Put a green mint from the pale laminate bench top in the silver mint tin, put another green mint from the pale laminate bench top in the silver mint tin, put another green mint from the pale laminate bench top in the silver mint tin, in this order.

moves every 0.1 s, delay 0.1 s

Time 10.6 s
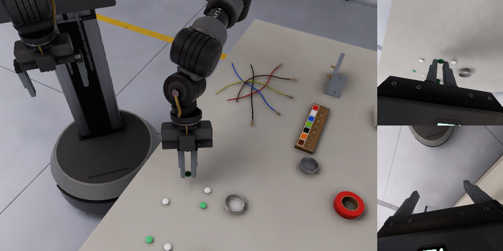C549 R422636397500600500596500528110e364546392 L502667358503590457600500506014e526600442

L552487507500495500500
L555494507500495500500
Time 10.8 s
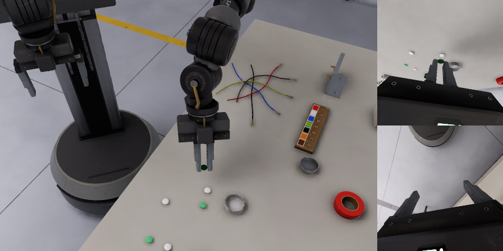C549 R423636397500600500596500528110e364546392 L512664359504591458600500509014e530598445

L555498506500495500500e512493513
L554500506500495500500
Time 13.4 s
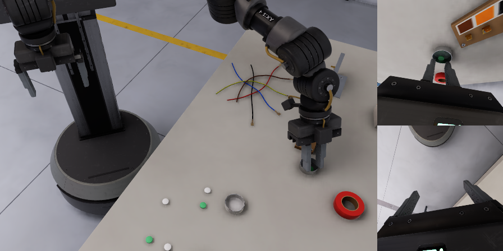C549 R423636397500600500596500528110e364546392 L574674365512591459596500528028e521600437

hold
hold
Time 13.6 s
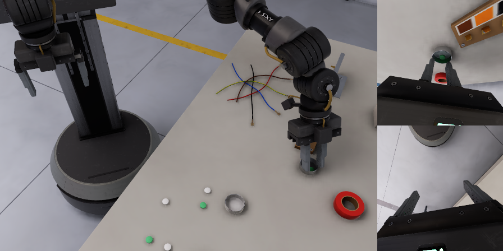C549 R423636397500600500596500528110e364546392 L574674365512591460596500528028e521600437

L500500500
Le503498503
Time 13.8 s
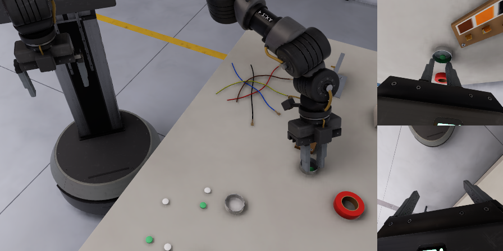C549 R423636396500600500596500528110e364546392 L574674365512591460596500528028e521600437

hold
hold
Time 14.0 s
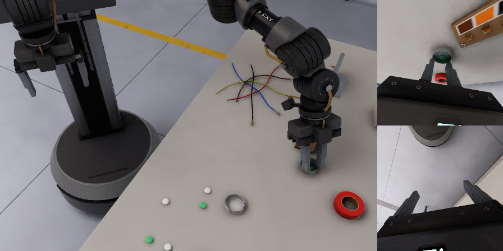C549 R423636397500600500596500528110e364546392 L574674365512591460596500528028e521600438

hold
L495489498e502493501
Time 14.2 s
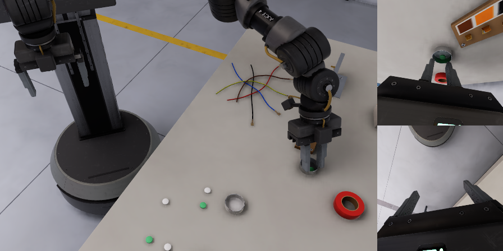C549 R423636397500600500596500528110e364546392 L574674365512591460596500528028e522600438

L487479496e511486508
L472475490e521486519
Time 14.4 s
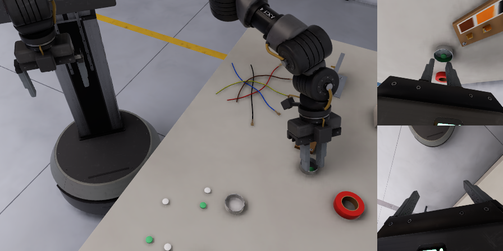C549 R423636396500600500596500528110e364546392 L573671364512591459596500528028e522599438

L459478486
L451485483
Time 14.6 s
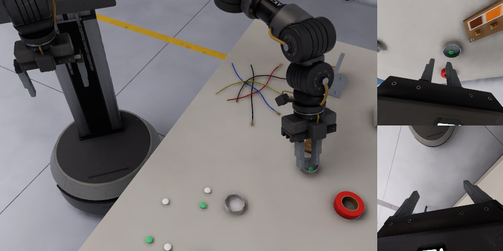C549 R423636397500600500596500528110e364546392 L566667362512591460596500528028e526596442

L447492481
L446498480
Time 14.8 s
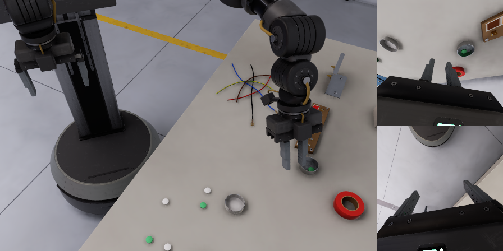C549 R423636397500600500596500528110e364546392 L556664359512591459596500528028e529595445

L447500480
L449500481
